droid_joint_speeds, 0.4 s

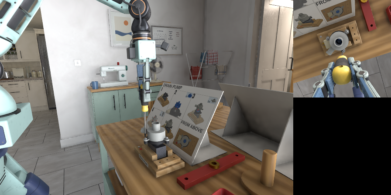R joints -16 29 -41 97 22 62 150, 508 -125 268, 0 1 -100, -3 -100 -1, 31. Torso joints 369. Base. Camera 287 -657 374, 39 90 -20, 91 -40 -4

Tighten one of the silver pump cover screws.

[0.33, -0.12, 0.48, 0.02, -0.28, -0.06, -2.01, 0.84, 0.000, 0.000, 0.000, 0.000]
